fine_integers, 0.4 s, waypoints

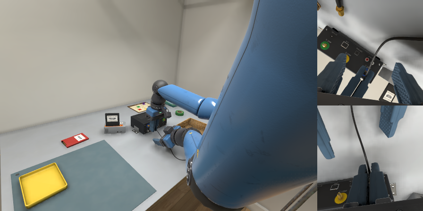R 599 -208 54, 14 -1 -99, 5 100 0, 7. L 539 -207 41, 85 -25 -46, 5 91 -41, 76. Base. Camera 126 295 447, 62 -70 -36, -73 -68 6
59947,-20801,5369,763,30032,-24,735,53922,-20728,4057,-2014,20683,-4691,7567,0,0,0

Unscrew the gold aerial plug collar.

59442,-20798,6254,743,29363,-70,0,51149,-16492,6824,-2016,20679,-4682,7567,-5,2,-2
